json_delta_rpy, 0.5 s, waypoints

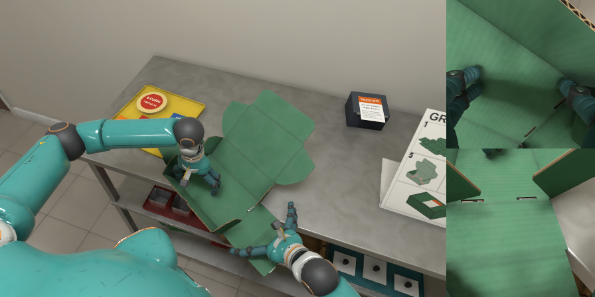R 367 -146 871, 53 60 -60, 80 -58 13, 126, tips 0 -102 126, 12 103 128, -12 102 129. L 427 69 883, 1 -1 -100, -2 100 -1, 90, tips 0 54 145, 12 -53 146, -12 -53 146. Base. Camera 25 -158 1633, 58 21 -79, 34 -94 0

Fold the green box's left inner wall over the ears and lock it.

{"right": {"position": {"x": 26.6, "y": -10.6, "z": -1.0}, "rotation": {"roll": -0.5, "pitch": 0.1, "yaw": 6.4}, "thumb": {"thumb_x": 0.0, "thumb_y": 0.2, "thumb_z": 0.1}, "index": {"index_x": 0.0, "index_y": -0.3, "index_z": -0.5}, "middle": {"middle_x": 0.0, "middle_y": 0.4, "middle_z": 0.2}}, "left": {"position": {"x": -12.6, "y": -2.2, "z": -1.7}, "rotation": {"roll": 0.1, "pitch": 0.4, "yaw": 2.0}, "grip": 0.71, "thumb": {"thumb_x": 0.0, "thumb_y": -0.2, "thumb_z": -0.3}, "index": {"index_x": 0.0, "index_y": 0.6, "index_z": 0.4}, "middle": {"middle_x": 0.0, "middle_y": -0.3, "middle_z": 0.1}}, "base": {"forward": 0.0, "left": -0.1, "turn_left": 0.0}}
